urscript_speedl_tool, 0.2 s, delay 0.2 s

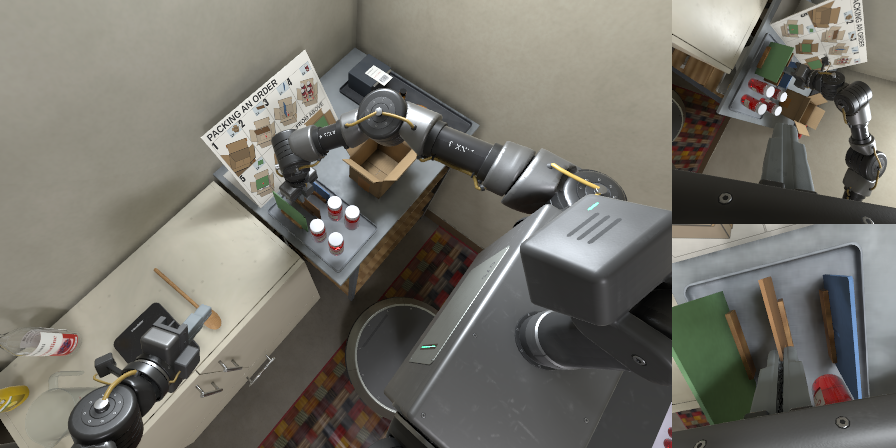R -128 957 457, 0 100 0, 66 0 75, 2. L -255 619 66, 23 64 73, 19 -77 61, 0. Base. Camera 1036, -2 93 36, 100 2 0

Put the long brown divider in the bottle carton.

speedl(in_tool([-0.004, -0.001, -0.170, 0.00, 0.00, 0.00]), a=5) # right
rq_move(247) # right
speedl(in_tool([0.000, 0.000, 0.000, 0.00, 0.00, 0.00]), a=5) # left
rq_move(255) # left
set_base([0.000, 0.000, 0.00])
